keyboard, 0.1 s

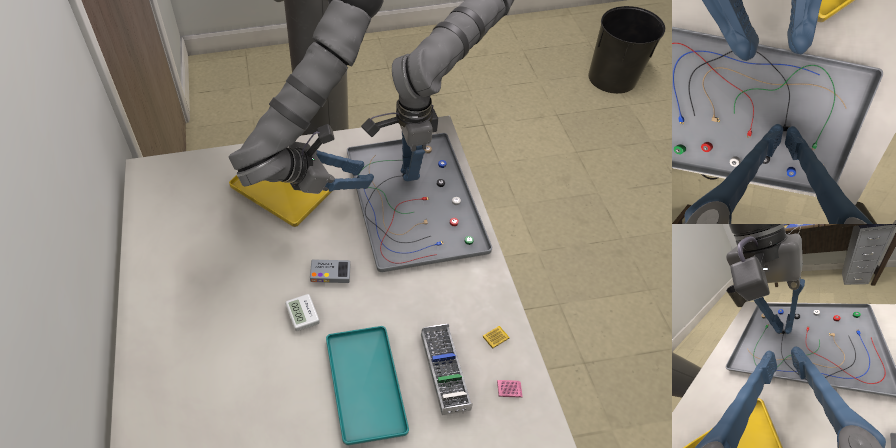R 15 980 869, 73 57 36, 45 0 -89, 24. L 121 1029 918, 1 100 -4, -19 4 98, 6. Camera 1061, -3 80 61, 100 3 0

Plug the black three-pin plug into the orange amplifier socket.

R> d11 f1 w5 L> r1 k1 q2 j5 x1
